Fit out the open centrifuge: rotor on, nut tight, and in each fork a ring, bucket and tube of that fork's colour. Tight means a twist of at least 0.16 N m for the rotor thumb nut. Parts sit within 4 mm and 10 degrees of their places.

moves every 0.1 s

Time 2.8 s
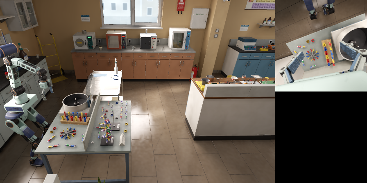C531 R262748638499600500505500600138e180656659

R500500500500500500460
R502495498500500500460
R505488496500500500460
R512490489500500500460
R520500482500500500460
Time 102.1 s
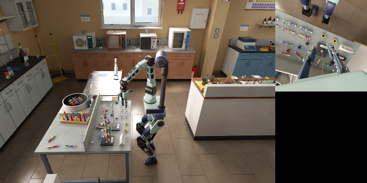C531 R466777636501600500565500424046e529656668

R507562495500481501500
R506562495500483501500
R505562495499484500500
R503561494499485500500
R502557495499487501500
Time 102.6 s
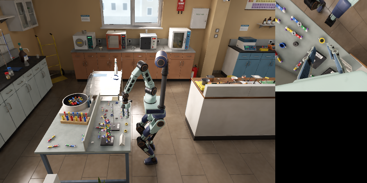C531 R469810633501600500586500449046e509664649

R502547496500490501500
R500533498500494500500
R500517499499497500500
hold
hold
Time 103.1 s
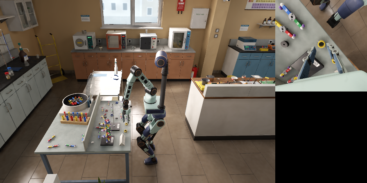C531 R470826632500600500591500458046e496673643

hold
R502507501
R504515502
R503517502
R500513500
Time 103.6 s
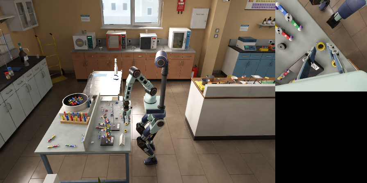C531 R471830633500600500591500458046e492676642

R500507500
hold
hold
hold
R500500500500500500483
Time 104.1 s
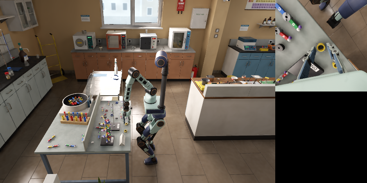C531 R471832633500600500591500458046e490677641

hold
hold
hold
R500500500500500500493
hold
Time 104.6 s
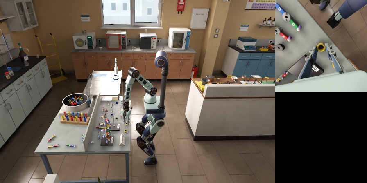C531 R471832633500600500591500458033e490677641

R500498500
R498485499500501500500
R496470499500503500500e528480504
R492454498500506500500e541473509
R488443496500508500500
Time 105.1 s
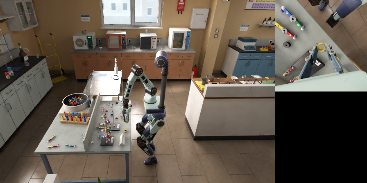C531 R469820633500600499589500454033e501669644

R484436495501510500500
R483435494501512499500
R482437494500513499500
R480436495500514500500
R479436495501514500500
